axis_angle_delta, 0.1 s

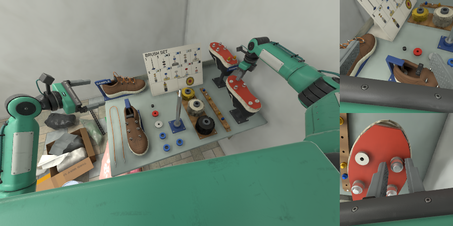R 684 -564 195, 1 0 -100, 48 -88 1, 27. L 550 230 353, 55 -71 -44, -83 -47 -29, 110. Base. Camera 125 -14 764, 54 -10 -83, -18 -98 0

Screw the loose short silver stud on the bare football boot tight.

right position: 0.0 -0.1 0.0; rotation: -0.01 0.00 1.00 30.5
left position: 0.0 0.0 0.0; rotation: -0.42 -0.91 -0.02 0.1
base: 0.0 0.0 0.0
